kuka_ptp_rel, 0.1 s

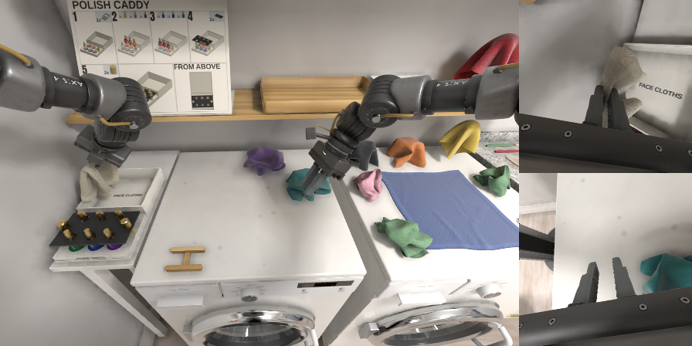R joints 113 29 -128 90 -38 43 -117, 553 -159 130, -19 49 -85, 97 20 -10, 22. L joints 119 16 -147 83 -76 -5 -37, 649 438 171, 27 69 -67, 1 -70 -71, 8. Torso joints 703. Base. Head -3 41. Camera 134 -4 557, 75 -4 -66, -5 -100 0

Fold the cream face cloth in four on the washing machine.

L: GRIP(4.9)
